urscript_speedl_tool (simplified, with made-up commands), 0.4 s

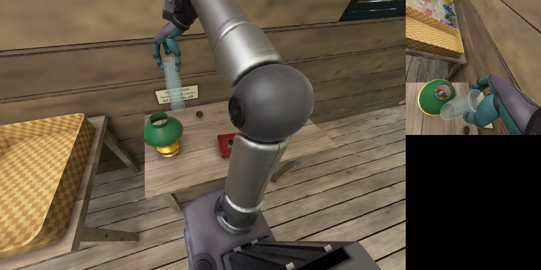R -120 232 497, 1 100 0, -93 1 38, 43, tips 16 16 125, 24 74 126, 5 74 125, -10 43 56, -22 42 51. Base. Head -17 52. Camera 729, 0 79 62, 100 0 0

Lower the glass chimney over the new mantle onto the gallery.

speedl(in_tool([0.112, 0.138, 0.044, 0.00, 0.01, -0.24]), a=5)
rq_move(182)
set_thumb([0.000, 0.000, 0.000])
set_index([0.000, 0.000, 0.000])
set_middle([0.000, 0.000, 0.000])
set_ring([0.000, 0.000, 0.000])
set_little([0.000, 0.000, 0.000])
set_base([0.000, 0.000, 0.000])
set_head([0.00, 0.00])
